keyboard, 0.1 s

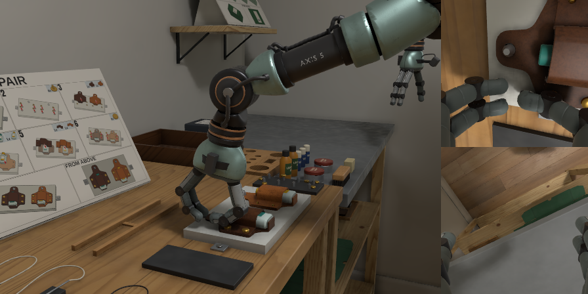R 589 174 1431, 0 100 0, -78 0 -63, 126, tips 0 -75 146, 12 74 147, -12 74 147. L -23 299 739, -20 97 9, 87 22 -43, 8, tips 0 12 127, 12 -14 131, -12 -13 130. Base. Camera 326, 0 22 97, 100 0 0

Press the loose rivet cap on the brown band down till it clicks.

R> a1 s1 L> a1 r10 z11 thumb 0 1 0
